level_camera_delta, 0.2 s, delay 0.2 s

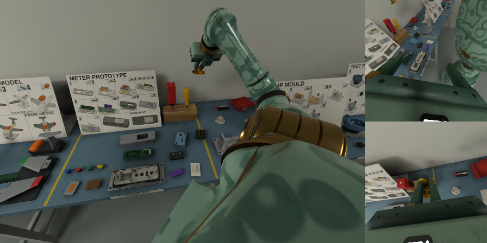R 71 233 591, -16 78 60, 98 4 20, 16. L -299 274 62, 72 46 52, 39 35 -85, 110. Base. Camera 553, 0 69 73, 100 0 0

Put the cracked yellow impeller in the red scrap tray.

R603540550496537495484 L500500500 B500500500
